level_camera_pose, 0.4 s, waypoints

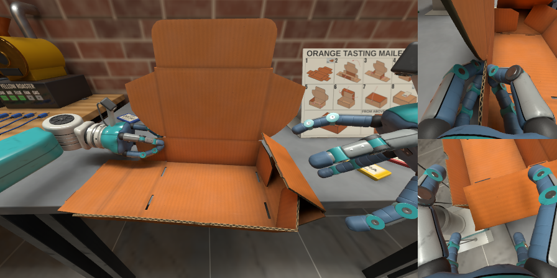R 162 141 142, -75 64 17, 63 63 46, 120, tips 0 -67 123, 66 0 123, 0 66 123, -67 0 123. L -125 203 292, 99 16 1, 12 -70 -70, 0, tips 0 5 122, 8 0 123, 0 -9 122, -6 0 122. Base. Head 0 33. Camera 1044, 0 54 84, 100 0 0
R540535286425564517563563546120t500500500i500500500m500500500r500500500 L469551323599516501512430430000t500500500i500500500m500500500r500500500 B500500500 E500500

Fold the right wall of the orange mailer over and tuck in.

R539540283418545536557574536119 Lt499472475i463505466m498519489r536504459 E499500
